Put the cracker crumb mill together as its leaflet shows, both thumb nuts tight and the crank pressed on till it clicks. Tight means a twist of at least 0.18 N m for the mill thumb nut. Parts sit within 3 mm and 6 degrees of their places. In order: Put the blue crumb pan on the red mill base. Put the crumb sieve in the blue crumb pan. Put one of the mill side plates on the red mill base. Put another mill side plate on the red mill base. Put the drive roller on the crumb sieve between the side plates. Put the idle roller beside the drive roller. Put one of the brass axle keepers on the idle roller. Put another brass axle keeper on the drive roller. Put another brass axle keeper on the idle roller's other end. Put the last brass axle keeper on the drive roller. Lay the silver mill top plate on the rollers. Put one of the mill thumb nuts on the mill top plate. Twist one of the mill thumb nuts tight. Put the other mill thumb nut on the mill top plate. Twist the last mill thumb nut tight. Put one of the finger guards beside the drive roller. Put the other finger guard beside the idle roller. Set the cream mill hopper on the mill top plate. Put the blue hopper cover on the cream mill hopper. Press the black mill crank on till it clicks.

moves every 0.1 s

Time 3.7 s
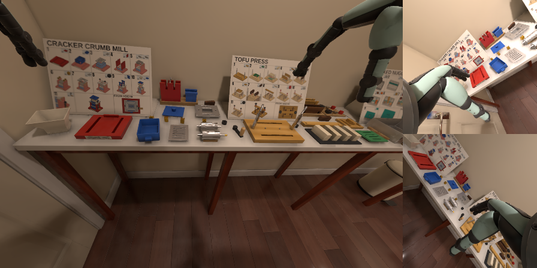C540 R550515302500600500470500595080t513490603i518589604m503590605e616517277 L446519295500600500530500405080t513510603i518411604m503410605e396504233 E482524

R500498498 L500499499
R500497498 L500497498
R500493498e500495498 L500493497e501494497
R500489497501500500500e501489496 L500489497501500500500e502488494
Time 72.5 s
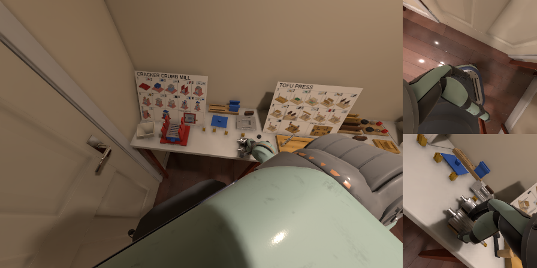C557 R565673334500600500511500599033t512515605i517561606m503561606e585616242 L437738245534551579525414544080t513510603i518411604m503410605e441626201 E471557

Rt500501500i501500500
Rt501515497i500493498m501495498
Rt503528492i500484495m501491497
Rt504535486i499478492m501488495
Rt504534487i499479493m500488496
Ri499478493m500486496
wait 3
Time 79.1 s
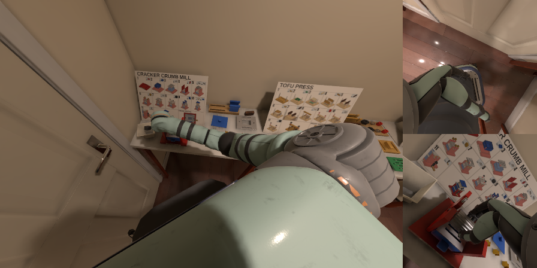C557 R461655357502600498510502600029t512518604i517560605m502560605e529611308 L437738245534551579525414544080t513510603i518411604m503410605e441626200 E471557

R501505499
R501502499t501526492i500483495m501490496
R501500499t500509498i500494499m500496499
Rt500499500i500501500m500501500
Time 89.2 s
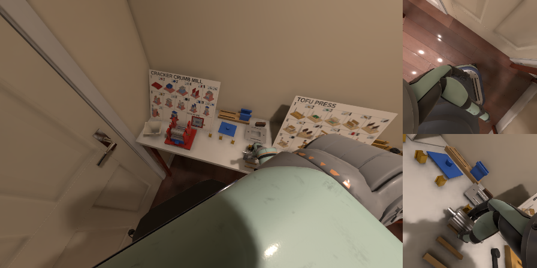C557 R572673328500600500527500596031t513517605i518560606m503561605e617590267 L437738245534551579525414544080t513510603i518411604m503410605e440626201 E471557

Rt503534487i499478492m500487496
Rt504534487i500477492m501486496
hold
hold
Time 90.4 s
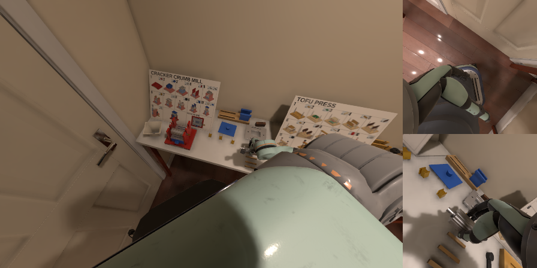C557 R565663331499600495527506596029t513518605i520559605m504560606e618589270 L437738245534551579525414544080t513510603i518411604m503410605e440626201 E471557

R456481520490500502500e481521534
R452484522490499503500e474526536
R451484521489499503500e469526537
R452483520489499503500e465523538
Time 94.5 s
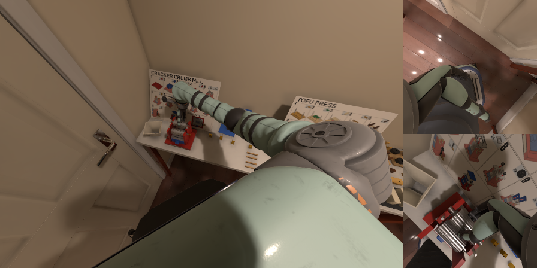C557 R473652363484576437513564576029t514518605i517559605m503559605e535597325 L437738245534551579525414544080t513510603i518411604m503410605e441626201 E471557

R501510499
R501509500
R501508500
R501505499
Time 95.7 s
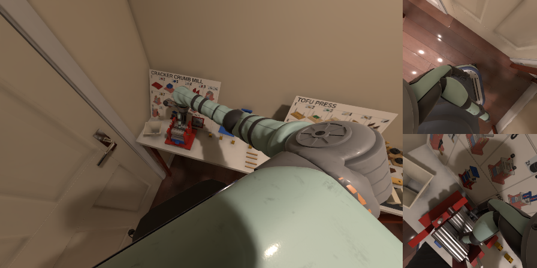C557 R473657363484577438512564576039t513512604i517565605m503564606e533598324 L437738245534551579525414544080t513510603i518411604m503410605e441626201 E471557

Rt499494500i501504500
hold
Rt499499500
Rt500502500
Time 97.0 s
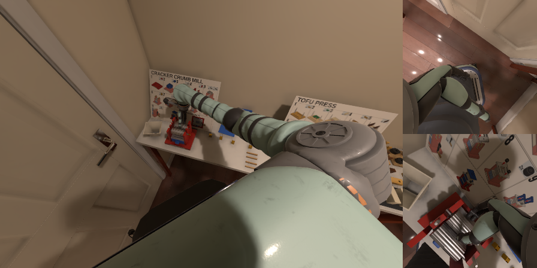C557 R473654366484577438512564576041t513513604i517567606m503567606e533597326 L437738245534551579525414544080t513510603i518411604m503410605e441626201 E471557

R507478510502496500500i500495500m500494500
R511478508504491499500t500504500i500495500m500495500
R515483506505487499500i500497499m500498499
R519491506506485499500t500512497i500491498m500495498
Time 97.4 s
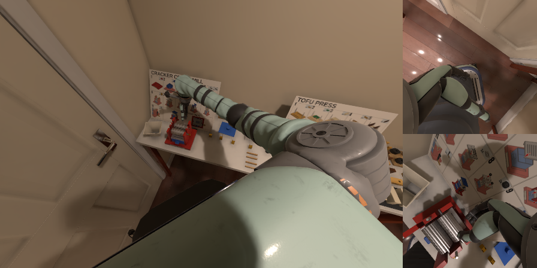C557 R478646370493580440503560580030t513518605i517560605m503560606e537595328 L437738245534551579525414544080t513510603i518411604m503410605e441626200 E471557

R520497505507484500500t500501500i500498500m500498500
R520500503507484500500t500508498i500495499m500496499
R520501502507484500500t500496501i500503501m500501501
R521502502508484501500
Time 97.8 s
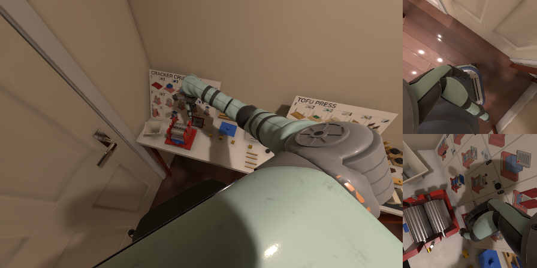C557 R487647372507586450483551584019t513524603i517556604m503557605e546597328 L437738245534551579525414544080t513510603i518411604m503410605e441626200 E471557

R520503500508484502500
R520504499507485502500
R520504498507485502500
R519504497507484503500
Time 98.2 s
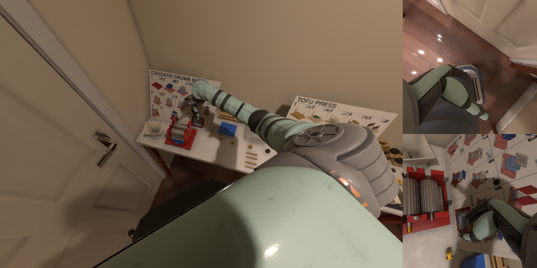C557 R496649373515592463461540583026t513520604i517559605m503559605e558600325 L437738245534551579525414544080t513510603i518411604m503410605e441626200 E471557

R518505495507484504500
R518505494507485504500
R518505494506485504500
R517505493506484504500
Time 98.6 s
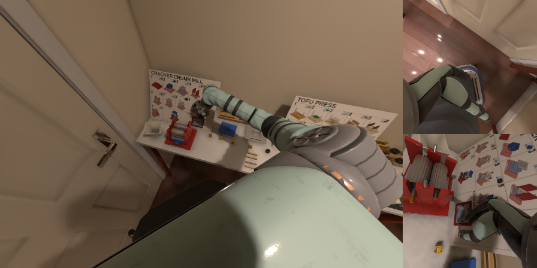C557 R504652372516596477440528575026t513520604i517559605m503559605e570602320 L437738245534551579525414544080t513510603i518411604m503410605e441626201 E471557

R515506491506484505500
R514506490505485506500
R514505490505485506500
R513506489505484506500
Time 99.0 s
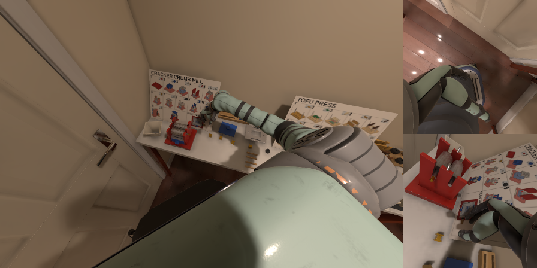C557 R511655368512599489421516560026t513520604i517559605m503559605e581603314 L437738245534551579525414544080t513510603i518411604m503410605e441626201 E471557

R511507487504484506500e517503485
R509508486504484506500
R507510485503485506500
R505512485502486506500
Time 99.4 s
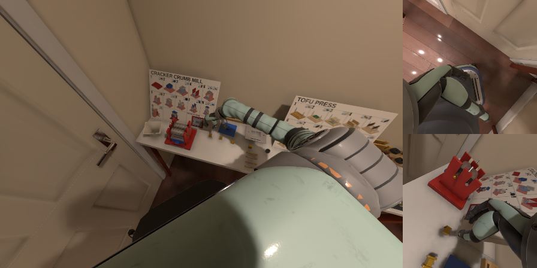C557 R514659363504600498408505539026t513520604i517559605m503559605e588603308 L437738245534551579525414544080t513510603i518411604m503410605e441626200 E471557

R504512488502488504500
R502511493501493502500
R500508496500497501500
R499503499
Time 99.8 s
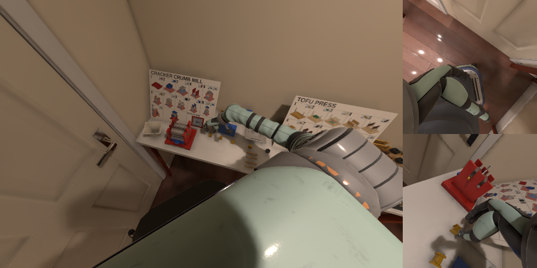C557 R515664359500600500404500528026t513520604i517559605m503559605e589605306 L437738245534551579525414544080t513510603i518411604m503410605e440626200 E471557

hold
hold
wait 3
R500498498
hold
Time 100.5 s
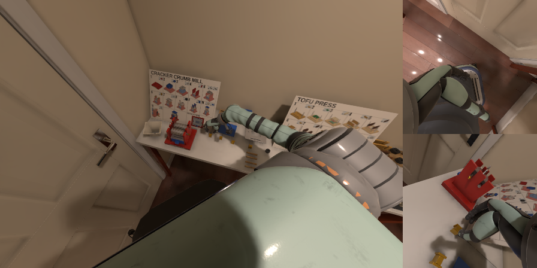C557 R515665359500600500404500528026t513520604i517559605m503559605e589605305 L437738245534551579525414544080t513510603i518411604m503410605e441626200 E471557

hold
hold
R500504500
R499509500
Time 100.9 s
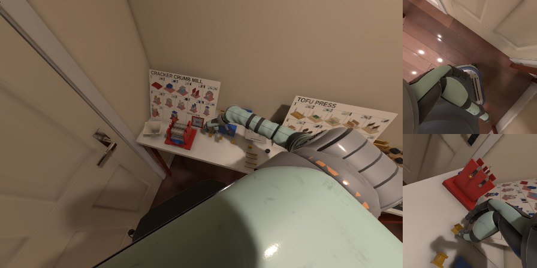C557 R516666359500600500404500528026t513520604i517559605m503559605e588605305 L437738245534551579525414544080t513510603i518411604m503410605e441626200 E471557

R499513500
R499515500
R499513499
R500510499
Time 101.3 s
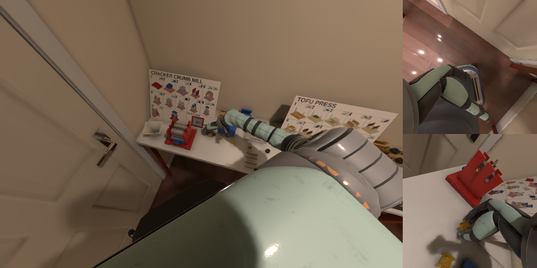C557 R515673359500600499404500528026t513520604i517559605m503559605e586607305 L437738245534551579525414544080t513510603i518411604m503410605e441626200 E471557

R500505500
R500501499
R500499499
Rt500503500i500497500m500497500
Rt500505500i500495500m500494500
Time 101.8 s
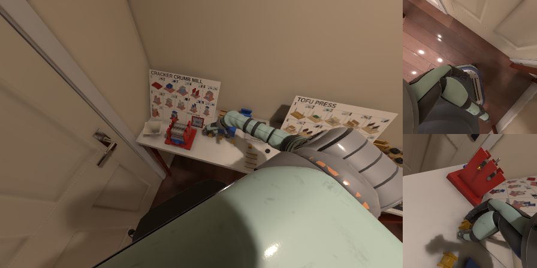C557 R515674359500600500404500528026t513520604i517559605m503559605e585608304 L437738245534551579525414544080t513510603i518411604m503410605e441626200 E471557

Ri500495500
Rt500504500i500495500m500494500
Rt500504500i500495500m500494500
Ri500495500m500494500
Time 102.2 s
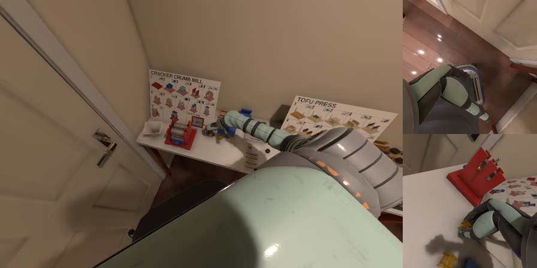C557 R515674359500600500404500528015t513525605i517553606m503552606e585608304 L437738245534551579525414544080t513510603i518411604m503410605e441626200 E471557

Rt500502499i500498499m500498499
Rt500509497i500495498m500498498
Rt501515495i500492497m501496497
Rt501517495i500491497
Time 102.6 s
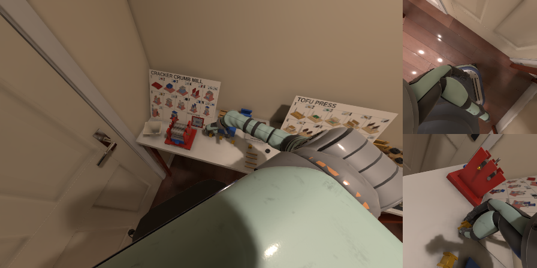C557 R515674359500600500404500528013t513525604i518551605m503551605e585608304 L437738245534551579525414544080t513510603i518411604m503410605e441626200 E471557

Ri499490496m501494497
hold
hold
R499493500m500494498
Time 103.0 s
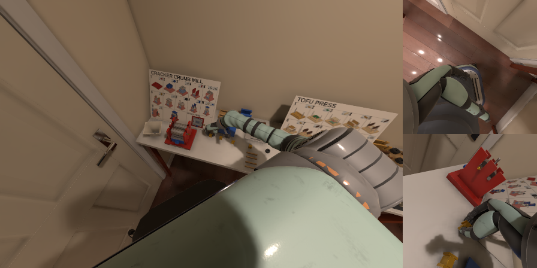C557 R515674359500600500404500528012t513526604i517551605m504551605e585608304 L437738245534551579525414544080t513510603i518411604m503410605e441626200 E471557

R499486500
R498475502
R495465504500498500500
R488459506500497500500
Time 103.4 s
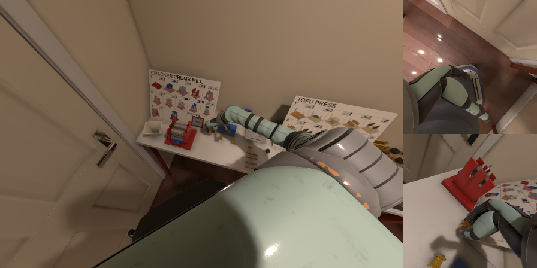C557 R514664360500600500404500527012t513526604i517551605m504550605e588604307 L437738245534551579525414544080t513510603i518411604m503410605e441626200 E471557

R480457508500497500500
R472459508500497500500e487491521
R465463508500497500500
R460470507
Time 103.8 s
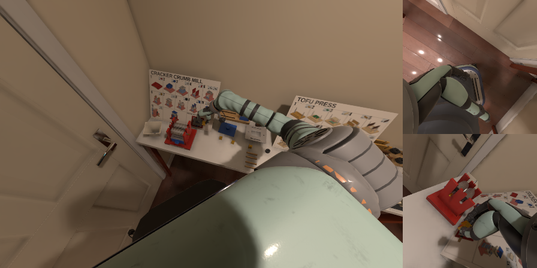C557 R505648363500600500403500523012t513526604i517551605m504550605e582600316 L437738245534551579525414544080t513510603i518411604m503410605e440626200 E471557

R456475505
R454480504
R452485502500501501500
R451491501
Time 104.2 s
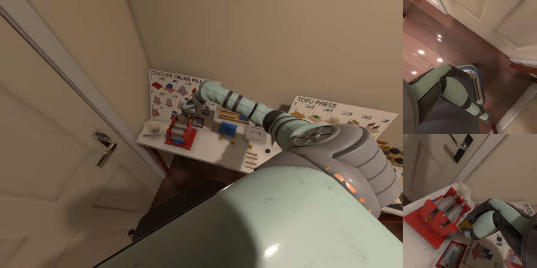C557 R482638366500600500403500522012t513526604i517551605m504550605e567598325 L437738245534551579525414545080t513510603i518411604m503410605e441626200 E471557

R452496499500502501500
R458502498
R466506498501502500500
R478507498501502500500
